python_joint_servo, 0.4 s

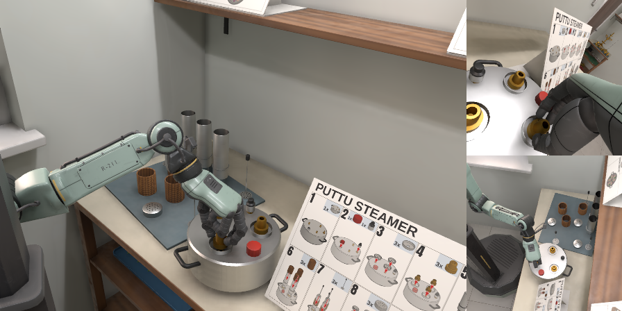R joints 86 1 108 -27 -83 44, 32 -479 139, 0 1 -100, -69 -73 0, 26, tips 19 34 148, 31 80 151, 8 79 149, -14 52 68. Torso joints 827. Base. Camera -641 -213 752, 80 -35 -49, -38 -92 3
arm.servo_j([1.508, 0.017, 1.879, -0.464, -1.444, 0.770])
arm.gripper.move(0.026)
arm.move_thumb(0.019, 0.034, 0.148)
arm.move_index(0.031, 0.080, 0.151)
arm.move_middle(0.008, 0.079, 0.149)
arm.move_ring(-0.014, 0.052, 0.068)
torso.move(0.827)
base.move(0.000, 0.000, 0.000)

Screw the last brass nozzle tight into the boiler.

arm.servo_j([1.672, -0.039, 1.937, -0.102, -1.263, 0.162])
arm.gripper.move(0.025)
arm.move_thumb(0.020, 0.035, 0.149)
arm.move_index(0.031, 0.079, 0.151)
arm.move_middle(0.008, 0.078, 0.150)
arm.move_ring(-0.014, 0.049, 0.078)
